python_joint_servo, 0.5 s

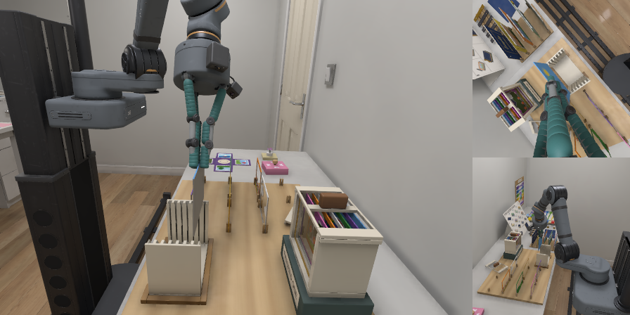R joints 8 45 23 112 -46 32 62, 421 -422 245, 0 -46 -89, -100 1 -1, 6. Torso joints 820. Base. Camera 472 -834 398, 3 94 -33, 100 -2 4
arm.servo_j([0.133, 0.778, 0.404, 1.956, -0.803, 0.553, 1.078])
arm.gripper.move(0.006)
torso.move(0.820)
base.move(0.000, 0.000, 0.000)

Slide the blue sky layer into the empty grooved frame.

arm.servo_j([0.012, 0.933, 0.550, 1.960, -0.994, 0.398, 1.337])
arm.gripper.move(0.000)
